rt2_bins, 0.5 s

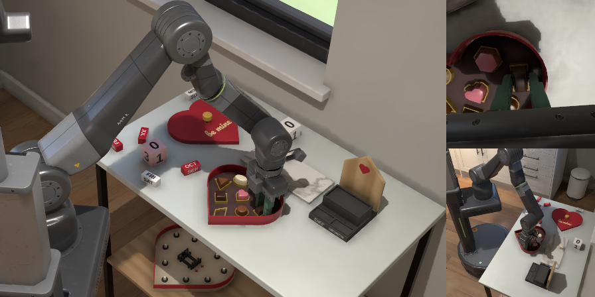R 252 -504 28, 0 0 -100, -82 -57 0, 23. Base. Camera -1076 -381 1360, 76 -1 -65, 4 -100 6

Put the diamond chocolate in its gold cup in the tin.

0 148 122 167 128 128 114 202 128 128 128
